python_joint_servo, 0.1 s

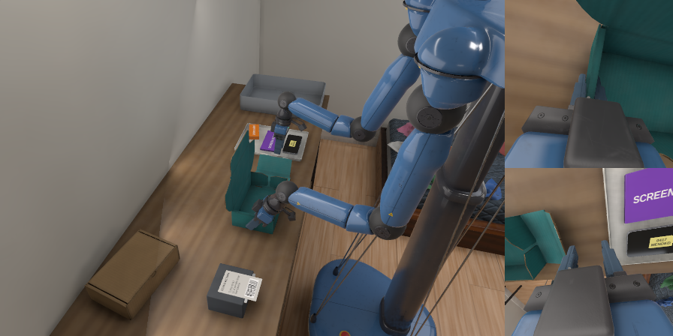R joints 15 10 92 7 -100 -12, 497 -299 89, 7 10 -99, -1 -99 -10, 46. L joints -19 -4 91 -12 -56 22, 510 107 27, 54 -1 -84, -1 -100 0, 14. Torso joints 747. Base. Camera 278 969 1004, 20 -75 -63, -96 -26 1
right.servo_j([0.258, 0.168, 1.614, 0.117, -1.737, -0.218])
right.gripper.move(0.046)
left.servo_j([-0.332, -0.066, 1.588, -0.204, -0.985, 0.388])
left.gripper.move(0.014)
torso.move(0.747)
base.move(0.000, 0.000, 0.000)

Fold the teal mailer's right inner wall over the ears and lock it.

right.servo_j([0.258, 0.208, 1.425, 0.146, -1.657, -0.234])
left.servo_j([-0.334, -0.065, 1.563, -0.214, -0.952, 0.400])
left.gripper.move(0.011)
